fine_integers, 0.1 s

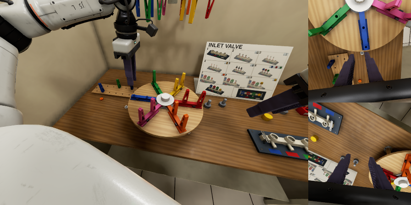R 433 -138 235, 36 10 -93, -55 83 -12, 50. L 434 304 188, -2 6 -100, -95 -31 0, 28. Base. Head 28 46. Camera 141 38 443, 61 33 -72, 47 -88 0
43280,-13806,23457,-8300,26304,-169,4969,43413,30385,18846,-25081,18267,843,2776,0,0,0,4894,8012

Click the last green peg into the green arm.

43284,-13803,23442,-8301,26310,-176,4969,45561,35591,16843,-20585,22712,941,2776,1,0,0,4891,8015
